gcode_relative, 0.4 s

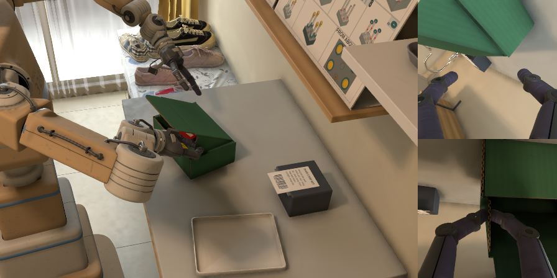R 463 -199 946, 80 21 -56, -25 97 2, 0, tips 0 -5 145, 0 8 146. L 528 34 973, 24 -85 -47, 57 51 -64, 85, tips 0 51 146, 0 -50 147. Base. Camera 92 -1188 1873, 29 71 -65, 93 -36 2

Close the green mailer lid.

T1 G91 G1 X0.7 Y-2.0 Z-1.4 A0.3 B-0.4 C-0.3 S0.0
T2 G91 G1 X-0.5 Y-75.0 Z-13.6 A1.6 B-6.6 C-5.6 S84.6
